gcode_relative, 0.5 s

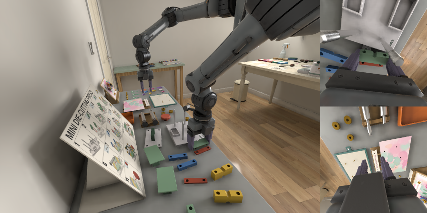R 500 -347 131, 0 0 -100, 100 0 0, 41. L 358 109 18, 1 -6 -100, -99 -14 -1, 73. Base. Camera 606 572 439, -18 -89 -42, -97 23 -7

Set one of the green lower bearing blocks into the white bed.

T2 G91 G1 X-10.5 Y45.6 Z23.5 A-32.5 B-3.6 C0.0 S62.0
